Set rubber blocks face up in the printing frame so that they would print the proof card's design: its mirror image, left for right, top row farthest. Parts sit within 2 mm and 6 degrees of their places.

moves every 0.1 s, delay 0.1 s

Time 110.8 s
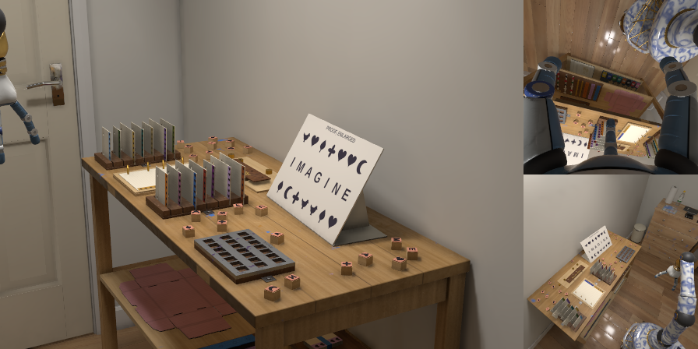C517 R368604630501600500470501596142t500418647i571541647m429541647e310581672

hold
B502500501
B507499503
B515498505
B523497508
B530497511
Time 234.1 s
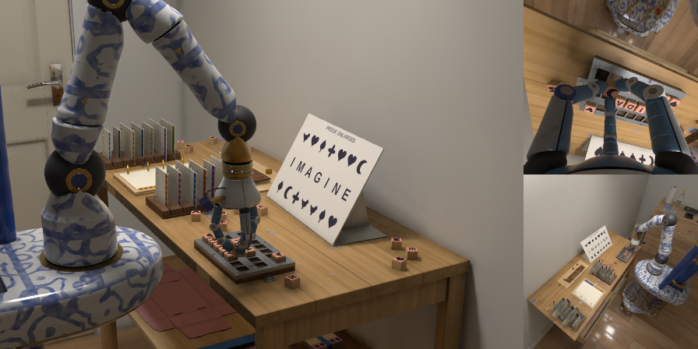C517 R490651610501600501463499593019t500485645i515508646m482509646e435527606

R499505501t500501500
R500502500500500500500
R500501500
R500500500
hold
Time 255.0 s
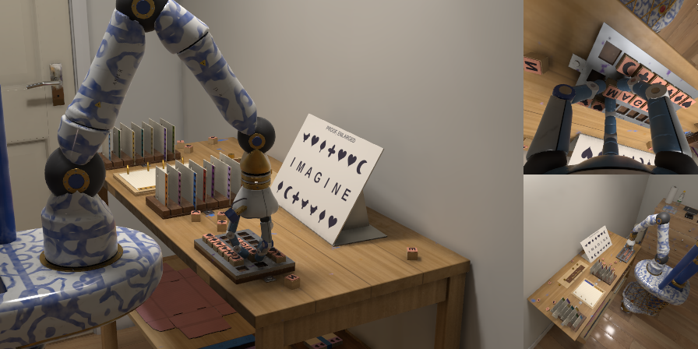C517 R498657616500600505453495588023t500482644i518510645m482510645e447531608

Rt500495501i503502500m497502500
Rt500494501i501501500m499501500
Rt500495502i500500501m500500501
Rt500497502
Rt500498501
hold
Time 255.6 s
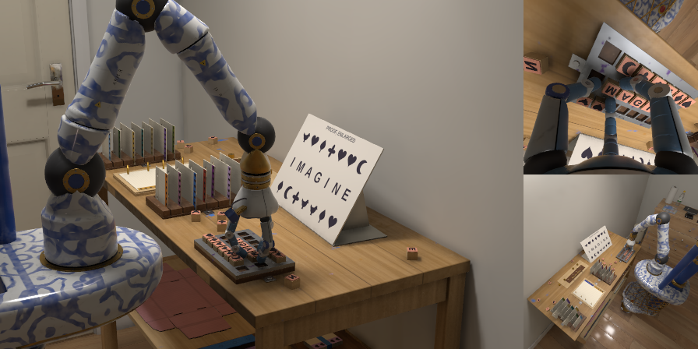C517 R498657616500600505453495588032t500474646i520511646m480511646e447531608

Rt500499500
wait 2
R501492499500501500500t500495500i507504500m493505500
R502484498500504500500t500490500i512507500m488507500
R505481494499512501500
R509484488498521501500
R516490482498532501500
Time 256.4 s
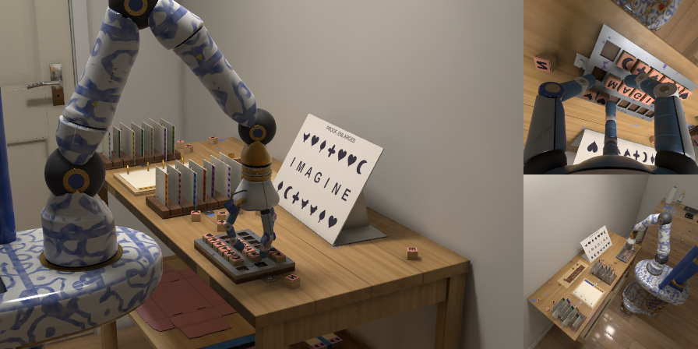C517 R499652615500600505460495592051t500465646i529517646m471516647e444530607

R519496478498541502500e510505506
R522500475498547502500
R522501475498548501500
R521502474497546500500
R520504476497543500500
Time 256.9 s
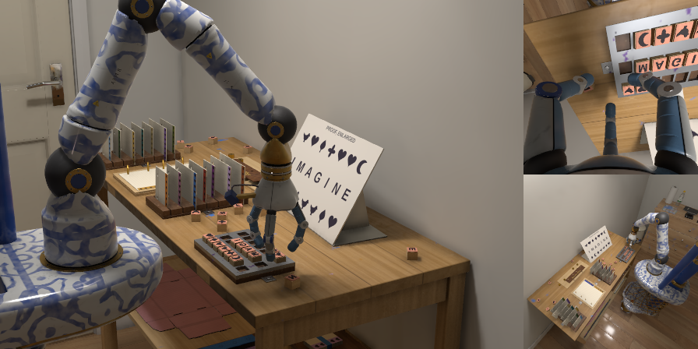C517 R509649603499600503531498595057t500464646i532518646m469518647e449533609

R516508482498535500500
R511512487499524499500
R506510493499513499500
R502506497
R500503500
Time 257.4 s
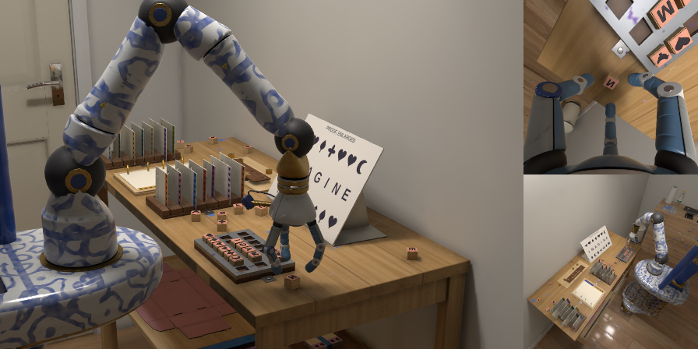C517 R516654594500600500576500565057t500464646i532518646m468518647e457537611

R500501500500500500500
hold
hold
R499503500500499500500t500502500i498499500m502499500
R500507499t500507500i493496500m507496500
